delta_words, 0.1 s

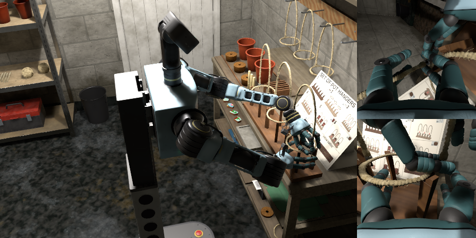R 462 1087 1195, 88 9 47, 48 -6 -88, 112, tips 18 -62 131, 19 69 128, -19 62 131, -19 -62 131. L 485 1025 1153, 42 59 -69, -34 81 48, 22, tips 18 20 131, 19 -18 131, -19 -18 131, -19 19 131. Base. Camera 1931, -4 59 81, 100 7 0

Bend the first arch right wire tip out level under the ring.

R up 1 away 1 tipnear 1 close 13i500490504m500500500r500500500 L left 1 down 9 tipleft 1 close 1t501499501i500500500m500499500r500525503 B500500500
